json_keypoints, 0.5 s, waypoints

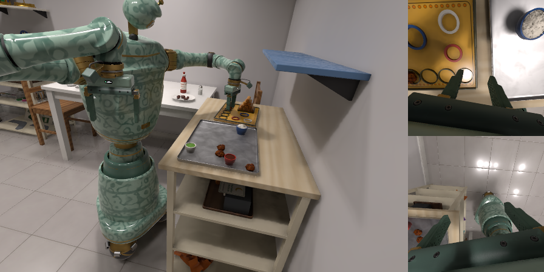R 363 -325 221, 0 0 -100, -81 -58 0, 110. L 444 374 102, -1 1 -100, -3 -100 -1, 50. Base. Camera 852 -699 460, -42 80 -44, 86 50 8
{"right": {"points": [363.4, -325.1, 340.6, 415.9, -287.8, 220.2, 309.9, -363.1, 220.9]}, "left": {"points": [445.4, 372.5, 222.3, 442.9, 338.3, 102.0, 445.3, 408.8, 102.6]}, "base": [0.0, 0.0, 0.000]}

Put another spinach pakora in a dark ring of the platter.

{"right": {"points": [363.0, -325.5, 340.2, 415.5, -288.1, 219.9, 309.6, -363.4, 220.5]}, "left": {"points": [523.6, 188.2, 251.6, 539.8, 157.5, 131.4, 506.9, 219.8, 131.7]}, "base": [0.0, 0.1, 0.000]}
